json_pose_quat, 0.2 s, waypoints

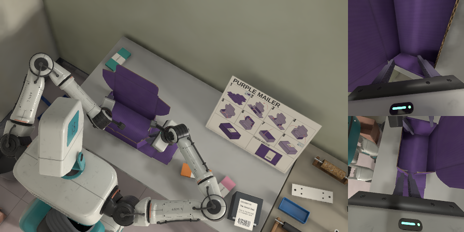R 380 -147 104, 3 46 -89, 100 -2 3, 14. L 431 106 59, 53 31 -79, -82 -7 -57, 81. Base. Camera -180 -405 1686, 40 13 -91, 48 -87 9
{"right": {"position": [0.380, -0.147, 0.104], "rotation": [0.155, -0.692, -0.682, -0.176], "gripper": 0.014}, "left": {"position": [0.431, 0.106, 0.059], "rotation": [0.304, -0.723, 0.611, -0.109], "gripper": 0.081}, "base": [0.000, 0.000, 0.000]}

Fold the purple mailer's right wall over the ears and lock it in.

{"right": {"position": [0.402, -0.171, 0.102], "rotation": [0.157, -0.692, -0.681, -0.183]}, "left": {"position": [0.429, 0.107, 0.035], "rotation": [0.262, -0.731, 0.625, -0.083], "gripper": 0.080}}
